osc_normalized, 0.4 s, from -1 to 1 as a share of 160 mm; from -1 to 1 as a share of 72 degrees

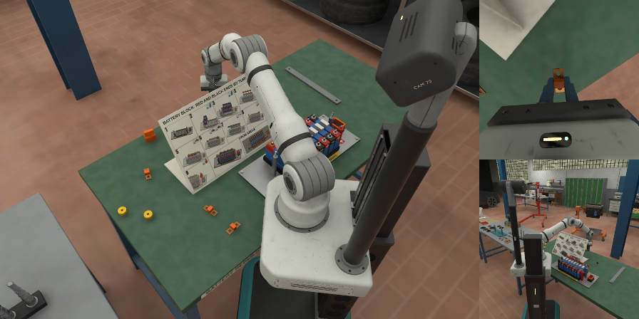R 421 -581 59, 0 0 -100, 98 19 0, 19. Base. Camera 167 630 1117, 8 -64 -76, -99 -11 -1

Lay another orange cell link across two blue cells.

[-0.566, -0.268, 0.349, 0.004, -0.002, -0.162, 0.81, 0.000, 0.000, 0.000]
